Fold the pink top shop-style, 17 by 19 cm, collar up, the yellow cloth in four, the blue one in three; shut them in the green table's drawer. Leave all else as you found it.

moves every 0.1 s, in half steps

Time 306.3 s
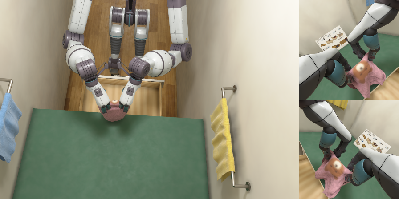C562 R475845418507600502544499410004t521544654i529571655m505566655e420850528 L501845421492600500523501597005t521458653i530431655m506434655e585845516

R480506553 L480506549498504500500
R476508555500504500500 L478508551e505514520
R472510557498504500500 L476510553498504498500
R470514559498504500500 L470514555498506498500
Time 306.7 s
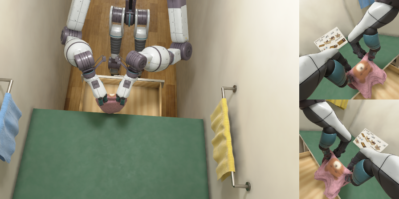C562 R470847430507600500541497409004t521544654i529571655m505566655e415855539 L497847432493600499525503597005t521458653i530431655m506434655e586848521

R464516559498504500500e475520569 L464516555498506500500
R458524558498506500500 L460524554498504500500
R458530558498506500500 L460528552498504500500
R458532556498504500500 L460534552498506500500
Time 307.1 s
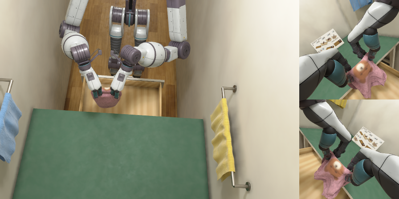C562 R462852442508600498537495407004t521544654i529571655m505566655e409859555 L489852443493600498529504596005t522458653i530431655m506434655e583853527

R460534556498504500500 L462532549498506500500
R466534553500504500500 L466534547
R470534549500504500500 L472534545500504500500
R476532545500504500500 L478534543
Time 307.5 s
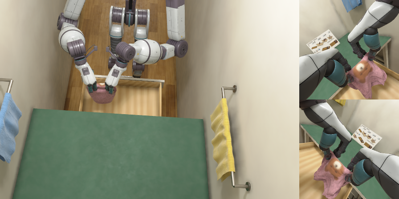C562 R455858452508600497535494407004t521544654i529571655m505566655e404861571 L482858452493600497531505595005t522458653i530431655m506434655e581857534

R480532543 L480532541500504500500
R482530539502502500500 L485532535
R485530535e498502554 L487530531500502500500
R487530529500502500500 L489530528500502500500
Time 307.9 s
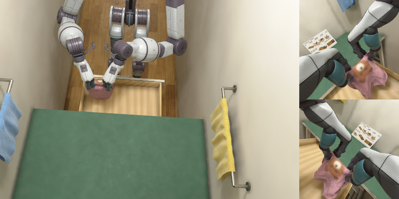C562 R451865462508600497533495406004t521544654i529571655m505566655e402861584 L477865461493600497534505594005t522458653i530431655m506434655e581860540

R489526528 L491526526
R491524526500502500500 L493526524500502500500
R491522522 L493522520
R493520518 L493520518
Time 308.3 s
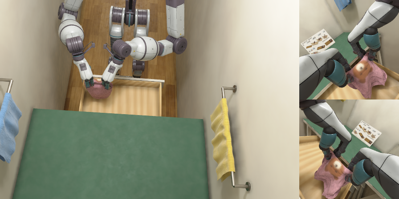C562 R449871467508600497532494405004t521544654i529571655m505566655e402861593 L475871466493600497535506594005t522458653i530431655m506434655e582862545

R493518516 L495520516
R496512510
L500504502500502500500
R500500500
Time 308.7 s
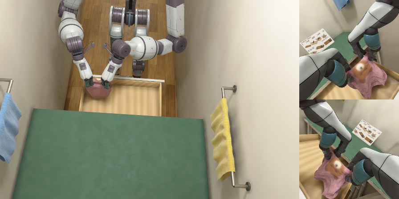C562 R448873470508600497532494405004t521544654i529571655m505566655e402861596 L475873469492600497535506594005t522458653i530431655m506434655e582862547

hold
hold
hold
hold
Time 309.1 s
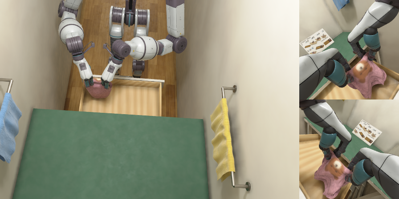C562 R448873470508600497532494405004t521544654i529571655m505566655e402861596 L475873469492600497535506593005t522458653i530431655m506434655e582862547

hold
R500500500
hold
hold
hold
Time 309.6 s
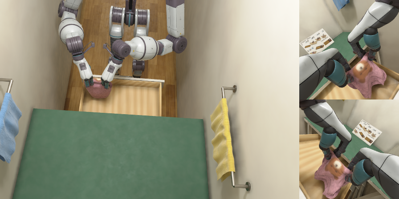C562 R448873470508600497532494405004t521544654i529571655m505566655e402861596 L475873469492600497535505593005t522458653i530431655m506434655e582862547

hold
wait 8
R500504510 L502504508e508500500
R501508518 L501508518
R501510522502502500500 L501510520
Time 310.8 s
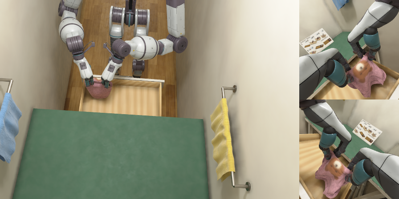C562 R448875472508600497532495405004t521544654i529571655m505566655e402861599 L475875471492600497535505593005t522458653i530431655m506434655e583863548

R499510520 L501510518502500500500
R499514518 L501514518
R499516516502500500500 L501516516
R499518514 L501518514502500500500
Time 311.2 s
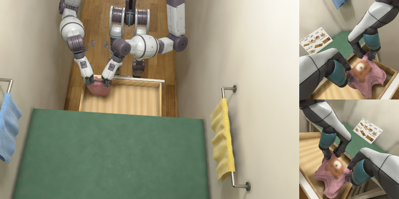C562 R448878476508600498531496405004t521544654i529571655m505566655e402860603 L475877475492600498535504593005t522458653i530431655m506434655e584863551

R502522512502500500500 L502522512
R502526510504500500500 L502526510502500500500
R500528506 L500530506502500500500
R498528498 L500530496502500500500
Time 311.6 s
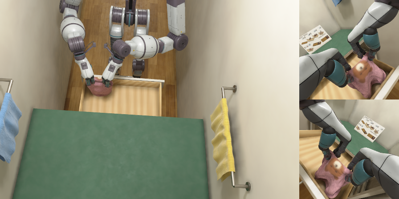C562 R448883478508600500531498405004t521544654i529571655m505566655e402860606 L475883477492600500535503594005t522458653i530431655m506434655e585864554

R498528488 L501528486
R499528480 L501528478
R499528474 L501528474
R499528474 L501528472
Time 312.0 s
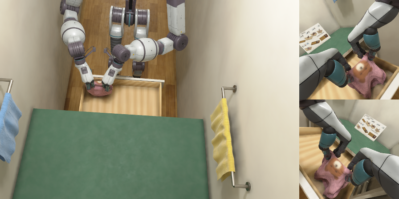C562 R448888474508600500531498405004t521544654i529571655m505566655e403861604 L475888473492600501535502594005t522458653i530431655m506434655e584864554

R499528474 L499528472498500500500
R499528474498500500500e513506486 L499528474e502496488
R499526474496500500500e514506489 L501528474496500500500
R499526474494500500500 L501526472494500500500
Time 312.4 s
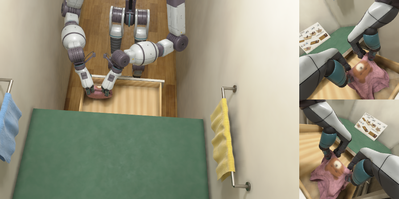C562 R448895468508600499531496405004t521544654i529571655m505566655e406862601 L475895467493600499535504593005t522458653i530431655m506434655e584863552

R499526472494500500500 L501528472494500500500
R499528472494500500500 L499528472494500502500
R499526472494500500500 L499526472494500502500
R499526474494500500500 L501526474494500500500
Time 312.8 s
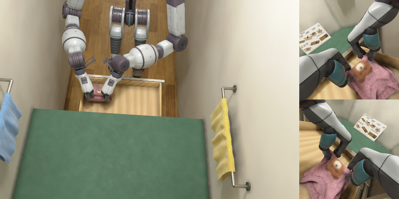C562 R448901462508600495531493405004t521544654i529571655m505566655e407863598 L475901461492600495535507593005t522458653i530431655m506434655e584863551

R499524476494500502500 L501524474494500500500
R499524476494500502500 L499524476494500500500
R499522476492500500500 L499522476494500500500i499520492
R499522478492500500500 L499522478494500502500
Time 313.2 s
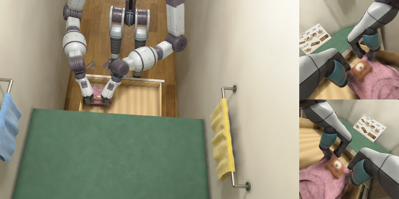C562 R448906456507599491532489406004t521544654i529572655m505566655e409864596 L474906455493599491535511593005t522458653i529431655m506434655e582863551

R499520480494500500500 L501522478494500502500
R499520480494500500500 L501520480492500500500
R499518480494500500500 L501518480492500500500
R499518482494500500500 L501518482
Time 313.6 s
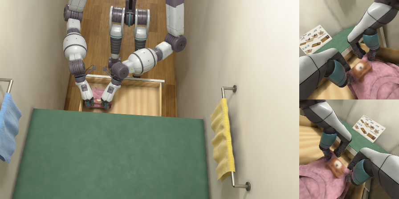C562 R448910452508599487532485406004t521545653i529572655m505567655e410864594 L474910451492599487535515592005t522458653i528431656m506434655e581864551

R499516482494500500500 L501518480496500500500
R499516482 L501516480494500500500
R499514482496500500500 L501514482
R499514484496500500500 L501512482496500500500
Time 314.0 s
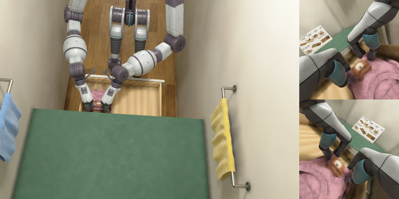C562 R447913448508598484532483407004t521545653i529572655m505567655e411865592 L474913447492598484535517592005t522458653i528431656m506434655e580864550

R499512484496500500500 L501512484
R498508490 L500510490
R500504496
hold
hold
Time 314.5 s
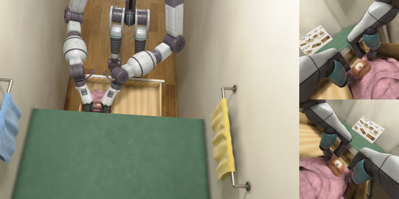C562 R448914447508598483532482407004t521545653i529572655m505567655e411865590 L474914446492598483535518592005t522458653i528431656m506434655e579863549

hold
L500502498498500500500
R498500500498500500500t503521492i500487494m501495496 L502500500t502479493i501514494m500505497
Rt501504497i500500498m501507498 L502500502t501495498i501499498m500493499e508500498
R500500502498500500500t501489499i501511499m501512499 L500500500498500500500t500509499i501488499m500489498
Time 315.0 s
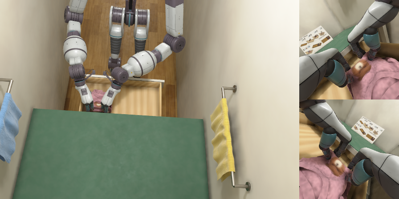C562 R447914447508598483532481407006t521545653i529574655m506570655e411865591 L474914446492598483535519592006t522457653i530429655m505431655e580864549

Rt500485500i500512500m500513499 L500500500t500513500i500484500m501483500
R500498500496500500500t500484501i500511500m500515500 L500498502t499514500i500486499m501484500
R500500502t500487501m500508500 L500500504498500500500t499511500i500492499m500491500
Rt500491501i500501500m500503501 Li500499499m500494500
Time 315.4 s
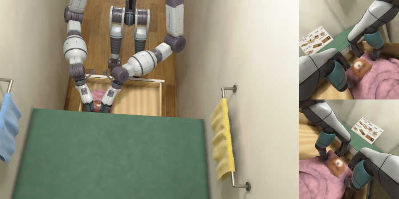C562 R447914447508598481532480407035t521530653i530587654m506586654e411865592 L475914447492598481535520592035t521470653i530413654m506416654e580864550

R500500502 L498498500498500500500t500505501i500502501
R500502502498500500500t500499500i500501500m500501500 Lt500497500i500500501m500499500
R502502504t500507500i500499500m500500499 L498500500498502500500t501490500i500502500m500501500
R502500504t501512498i500497499m500499499 L500498502t501485498i500504499m500503500
